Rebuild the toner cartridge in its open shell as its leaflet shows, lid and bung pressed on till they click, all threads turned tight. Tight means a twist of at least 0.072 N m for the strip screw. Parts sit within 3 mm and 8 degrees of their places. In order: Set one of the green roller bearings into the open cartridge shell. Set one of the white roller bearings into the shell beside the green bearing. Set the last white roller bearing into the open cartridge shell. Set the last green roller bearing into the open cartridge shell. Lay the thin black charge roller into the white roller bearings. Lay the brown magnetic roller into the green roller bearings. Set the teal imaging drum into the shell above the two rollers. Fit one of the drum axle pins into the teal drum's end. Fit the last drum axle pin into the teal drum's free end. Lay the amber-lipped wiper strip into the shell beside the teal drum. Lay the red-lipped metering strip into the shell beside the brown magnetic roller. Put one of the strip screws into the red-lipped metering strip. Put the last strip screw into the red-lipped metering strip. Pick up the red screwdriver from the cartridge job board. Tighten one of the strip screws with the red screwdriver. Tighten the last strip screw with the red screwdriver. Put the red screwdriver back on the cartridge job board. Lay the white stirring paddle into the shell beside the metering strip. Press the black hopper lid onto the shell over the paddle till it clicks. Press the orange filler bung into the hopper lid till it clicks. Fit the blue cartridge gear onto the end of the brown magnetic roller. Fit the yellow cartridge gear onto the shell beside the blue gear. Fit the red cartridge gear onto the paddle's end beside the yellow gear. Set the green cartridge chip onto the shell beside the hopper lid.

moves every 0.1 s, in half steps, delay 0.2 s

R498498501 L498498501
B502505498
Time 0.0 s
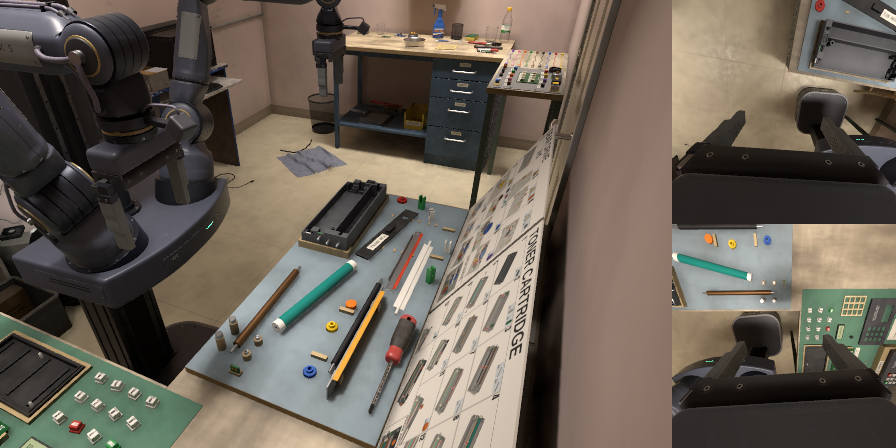C533 R438584383500600500466500406110e363522404 L497589551500600500467500406110e419523555

B508516492
B516530485
B522541480
B523545479
R498500501 B522543480
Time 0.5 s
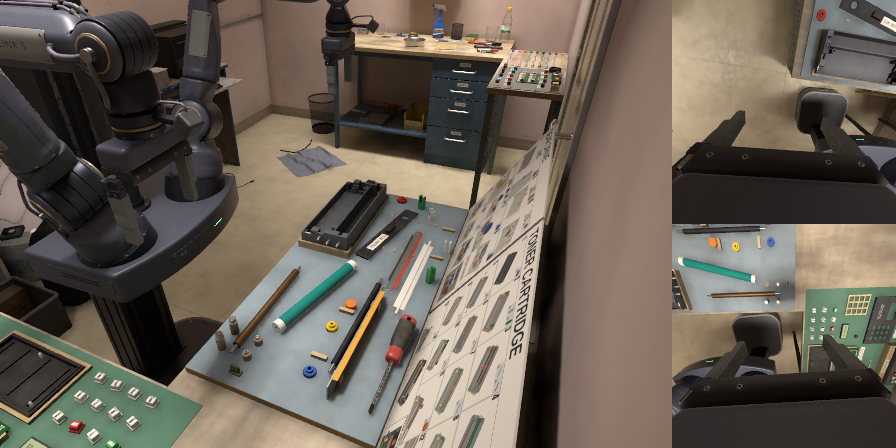C533 R443584389500600500463500407110e369522413 L509588555500600500463500407110e431523562

B517534483
B510520490
L491496496
hold
hold
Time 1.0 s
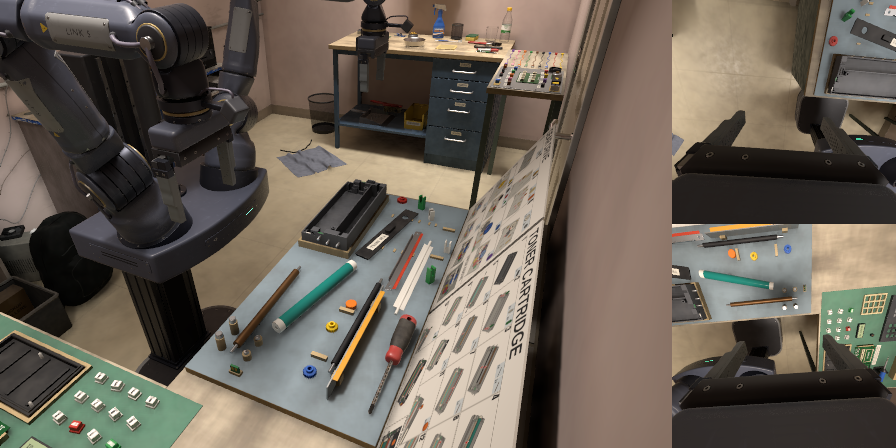C533 R451584398500600500458500409110e377522425 L525589560500600500458500409110e447523570

hold
hold
hold
hold
hold
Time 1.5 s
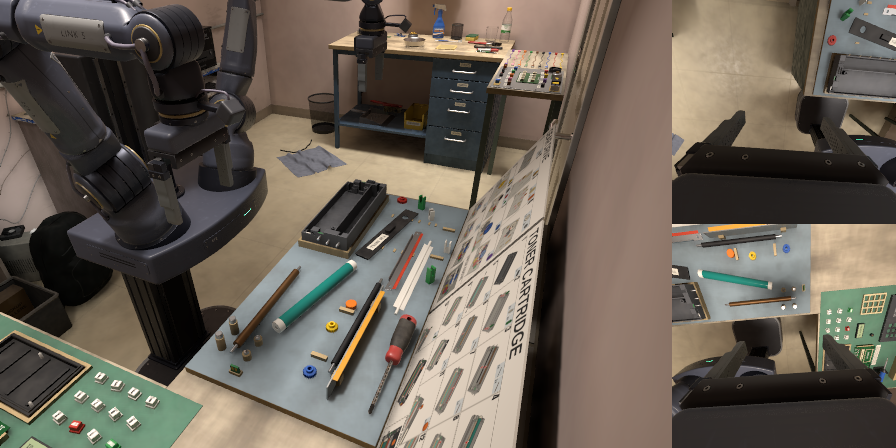C533 R451584397500600500458500409110e377522425 L524589559500600500459500409110e447523570

E508495
E517490
E521488
hold
hold
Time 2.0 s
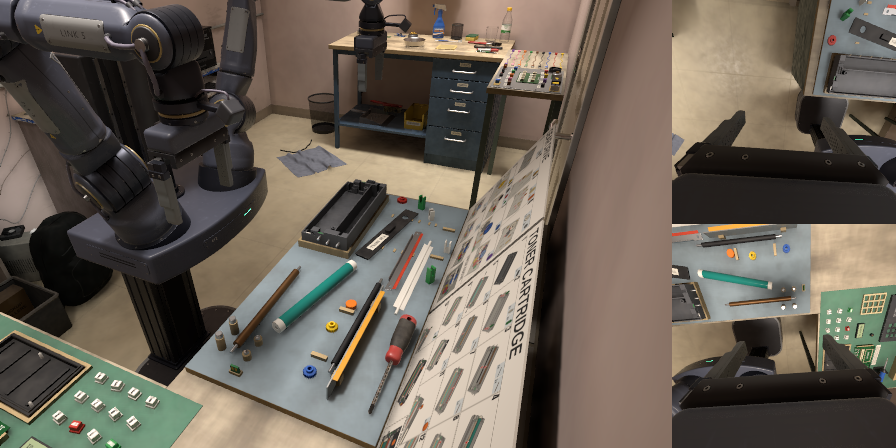C533 R451584397500600500458500409110e377522425 L524589559500600500459500409110e447523570

hold
hold
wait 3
R510506509 L497502484
R528516518 L496506462
R552530529 L494514426
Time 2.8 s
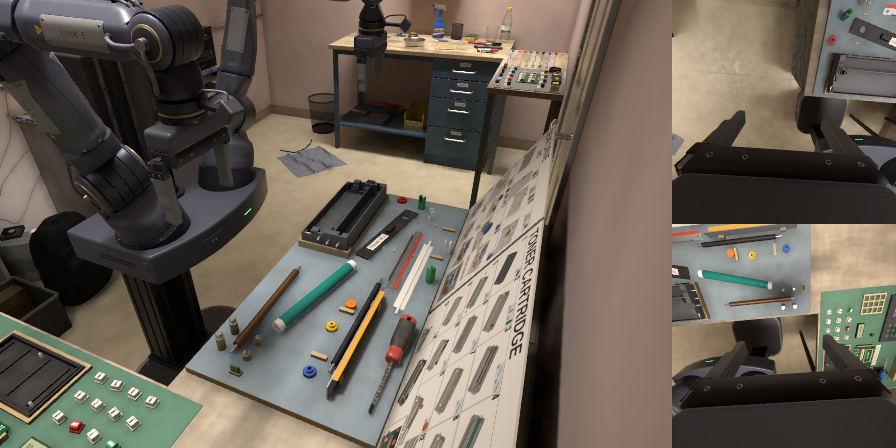C533 R452585398500600500458500409110e378522424 L524589558500600500459500409110e447523570

R572540538 L492520397
R570542539 L489522376
R559536535 L490524367
R542522525 L489524365
R524512516 L488526363
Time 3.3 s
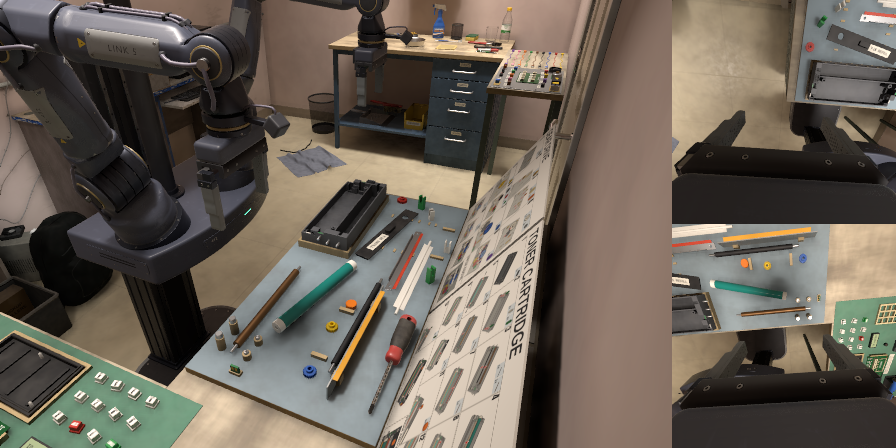C533 R467594406499600500458500409110e391525417 L522594534500600501459500409110e453523566

R510506507 L488524368
L489522376
L492518398
L493514420
L495508448497502499500
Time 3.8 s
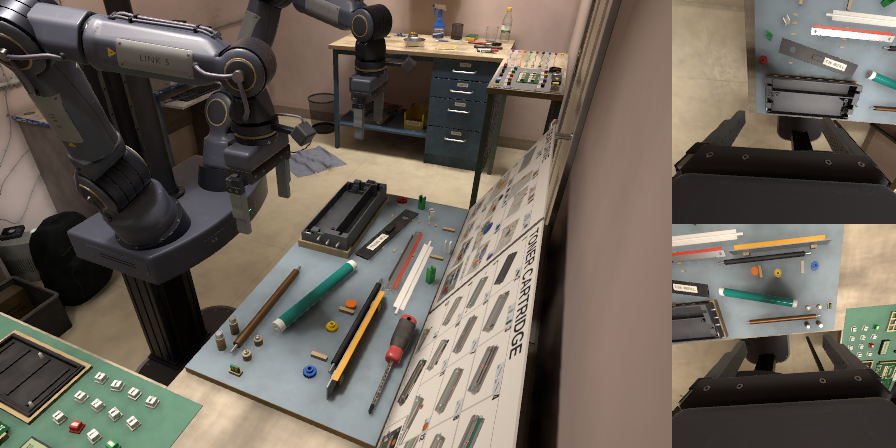C533 R472596408500600500458500409110e395525416 L519600499500600501458500409110e467526553

L496504471
L499502487
R499498503 L498500496
hold
hold
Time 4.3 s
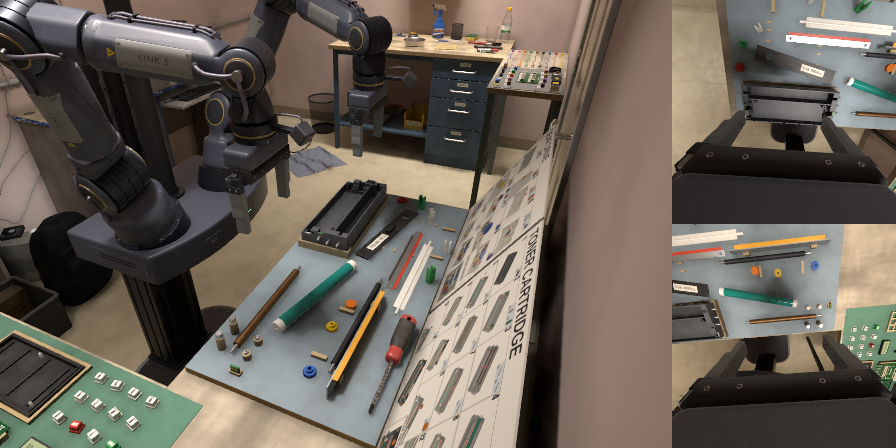C533 R472596408500600500458500409110e395525416 L519602488500600500458500409110e470528548

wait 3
R496498502 L497498503
hold
L499498503
hold
R498498501
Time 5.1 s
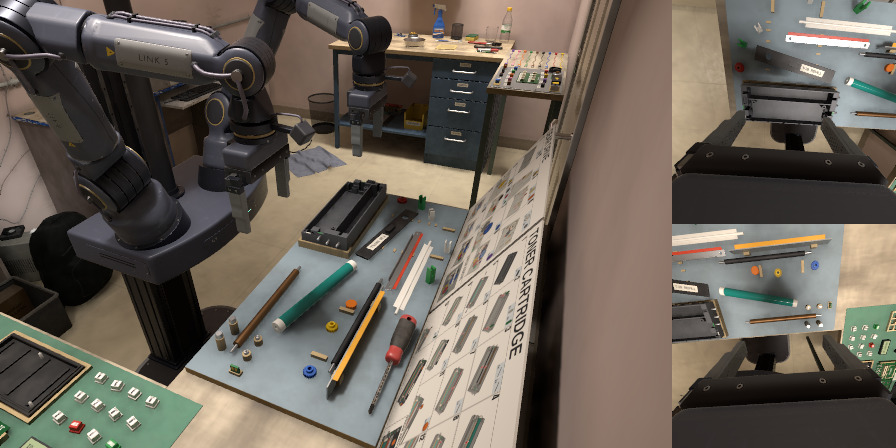C533 R472596408500600500458500409110e394525416 L518602489500600500458500409110e470527548

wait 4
L510510507500502500460
L528522514500504500460
L557540525500510500460
L583554535500516500460
L602564543500522500460
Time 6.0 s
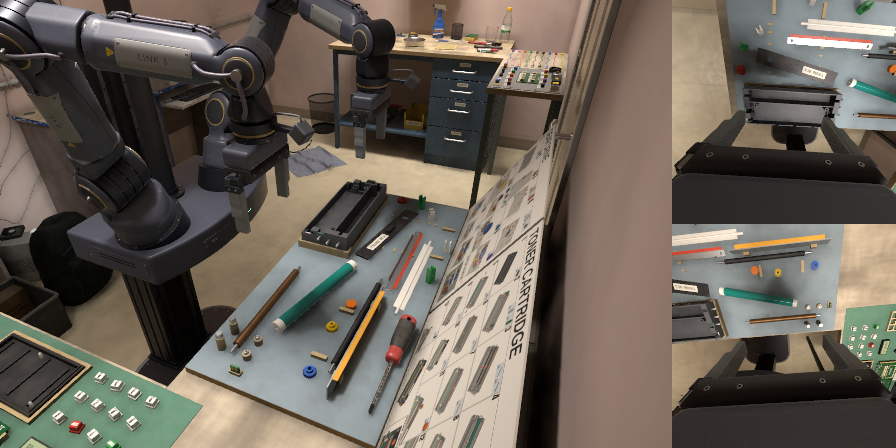C533 R471596408500600500458500409110e394525416 L523606490500600500456500410099e474530548

L608570547500524500460
L598580544499524498460
L584588537501524497500
L554582524501518497500
L530568513499510498500
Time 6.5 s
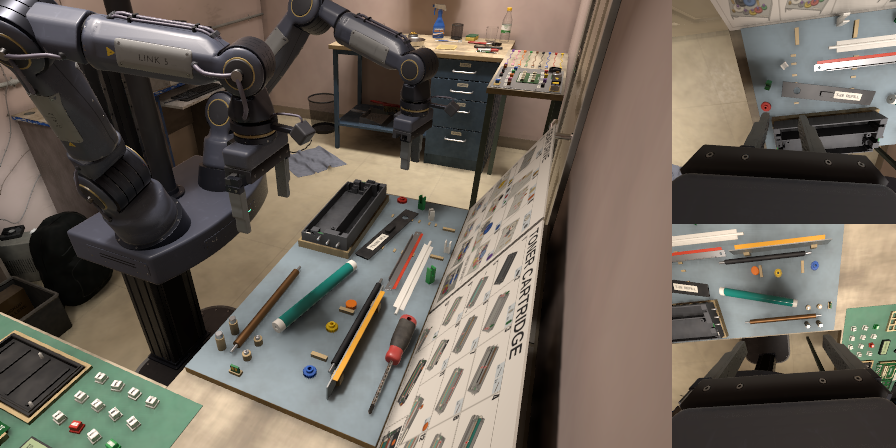C533 R472596408500600500458500409110e394525416 L552628502499600500437500423023e491544545

L511546504499504498500
L503528501
L498516501
L498506501
hold
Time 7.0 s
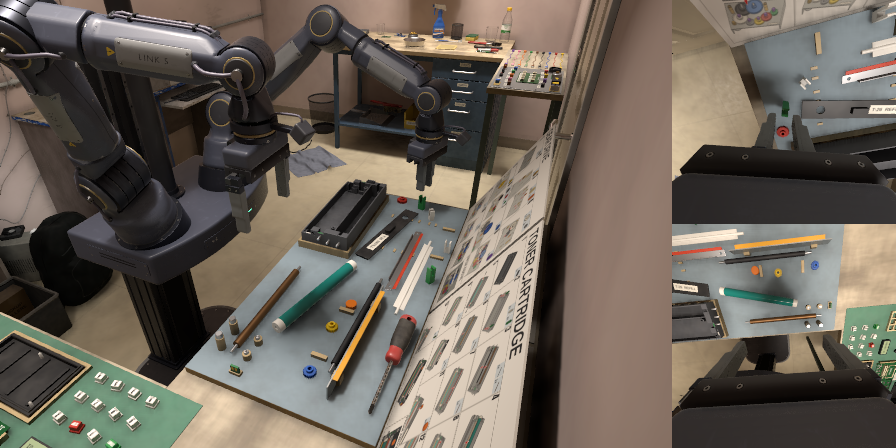C533 R472596408500600500458500409110e394525416 L556639504500600500433500426023e496550544

L497500499
hold
hold
hold
hold
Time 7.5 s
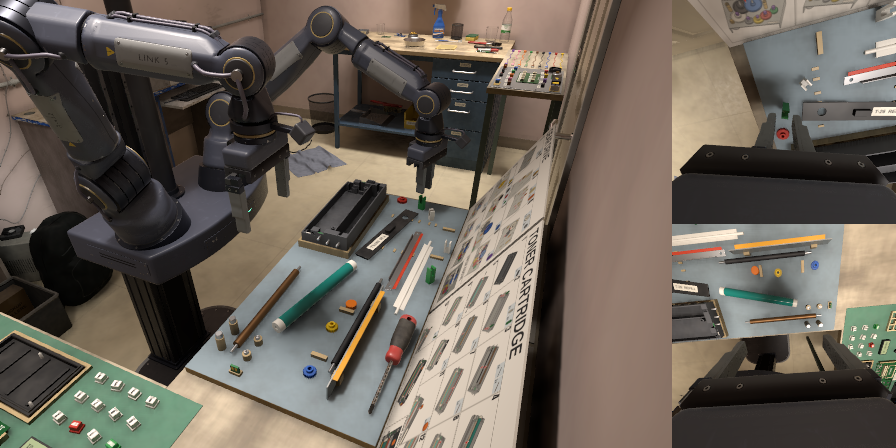C533 R472596408500600500458500409110e394525416 L556640503500600500433500426023e496550544

hold
hold
L497496499
hold
L498498501
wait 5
L497506499500506500500
L496514500500510500500
L496522500500510500500
L496524500500508500500
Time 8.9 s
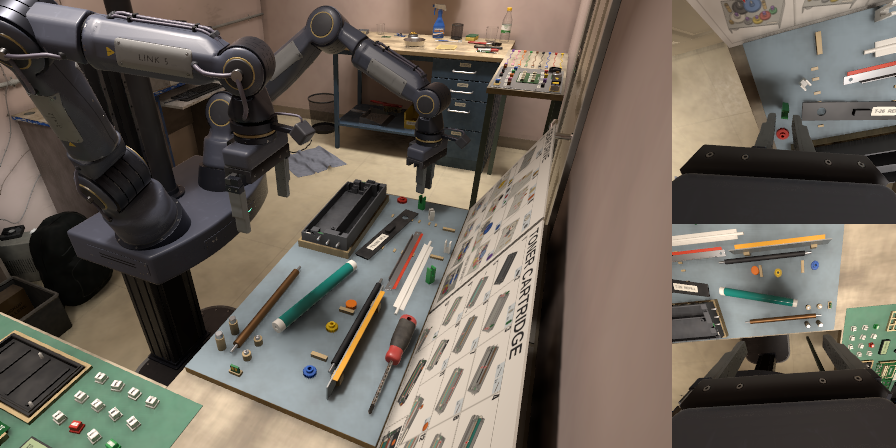C533 R472596408500600500458500409110e394525416 L556641503500600500431500428023e497551544

L498520501
L498512501
hold
hold
hold
